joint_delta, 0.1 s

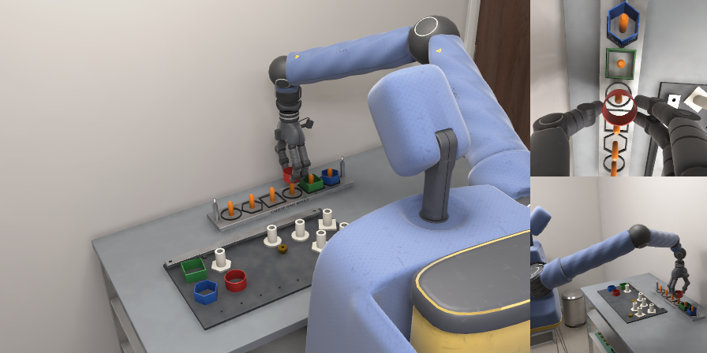R joints 115 16 -129 75 -66 31 -40, 933 -131 903, -1 0 -100, -99 -13 1, 47, tips 0 -36 176, 15 35 178, -15 34 178. Torso joints 562. Base. Camera -563 487 1822, 82 -29 -50, -36 -93 -6

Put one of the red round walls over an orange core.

R490500501500506491504485t500511497i500491498m500492498 B500500500
